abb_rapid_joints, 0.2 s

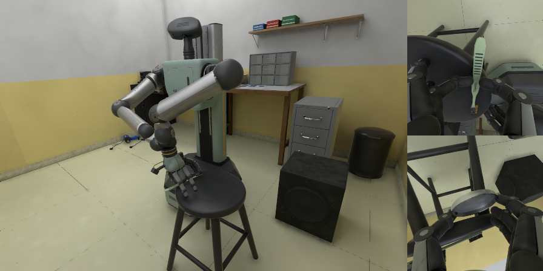R joints 65 7 -102 90 -36 0 -15, 336 231 419, -26 67 -70, -96 -9 27, 60, tips 0 -42 145, 23 44 147, 0 36 147, -23 36 147. L joints 99 42 -122 107 -71 0 -125, 458 270 459, -9 10 -99, -16 -98 -9, 8, tips 0 15 129, 23 -84 142, 0 -10 131, -23 -84 142. Torso joints 357. Camera 905 801 933, -71 -61 -35, -63 77 -5
T_ROB_R: MoveAbsJ [64.6,7.0,-101.8,90.5,-35.9,0.2,-15.2], vmax, fine, tool0;
T_ROB_R: g_MoveTo 60.3;
T_ROB_R: Set_thumb [0.0,-41.7,145.2];
T_ROB_R: Set_index [23.0,43.7,146.7];
T_ROB_R: Set_middle [0.0,36.3,146.7];
T_ROB_R: Set_ring [-23.0,36.3,146.7];
T_ROB_L: MoveAbsJ [98.7,41.8,-122.2,107.4,-70.6,0.4,-125.3], vmax, fine, tool0;
T_ROB_L: g_MoveTo 7.8;
T_ROB_L: Set_thumb [0.0,15.4,129.0];
T_ROB_L: Set_index [23.0,-83.5,142.1];
T_ROB_L: Set_middle [0.0,-10.1,131.2];
T_ROB_L: Set_ring [-23.0,-83.5,142.1];
Set_torso [357.0];

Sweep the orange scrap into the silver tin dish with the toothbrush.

T_ROB_R: g_MoveTo 56.9;
T_ROB_R: Set_thumb [0.0,-39.1,145.2];
T_ROB_R: Set_index [23.0,38.6,146.6];
T_ROB_R: Set_middle [0.0,36.6,146.7];
T_ROB_R: Set_ring [-23.0,36.6,146.7];
T_ROB_L: MoveAbsJ [98.6,41.5,-122.0,107.4,-70.6,0.5,-125.0], vmax, fine, tool0;
T_ROB_L: g_MoveTo 0.0;
T_ROB_L: Set_thumb [0.0,12.4,127.1];
T_ROB_L: Set_index [23.0,-83.3,142.7];
T_ROB_L: Set_middle [0.0,-5.0,128.9];
T_ROB_L: Set_ring [-23.0,-83.3,142.7];
